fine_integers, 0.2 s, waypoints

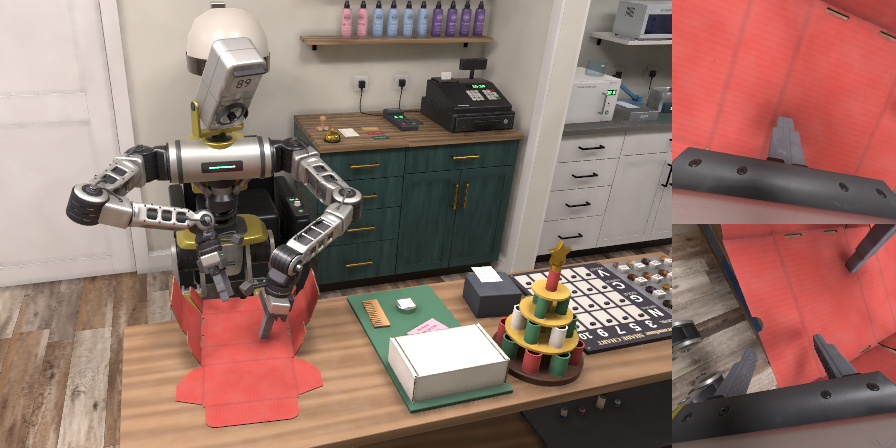R 354 -24 26, 45 25 -86, 89 -20 41, 75. L 534 50 17, 1 -28 -96, -100 -3 -1, 0. Base. Camera 1707 -111 906, -86 25 -44, 26 97 3
35387,-2432,2634,22159,19141,7881,7506,53396,4996,1687,21082,-20426,3039,0,0,0,0

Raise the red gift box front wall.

36810,-1991,736,22167,19190,7860,7506,53393,4997,105,21089,-20410,2911,0,11,-19,-3
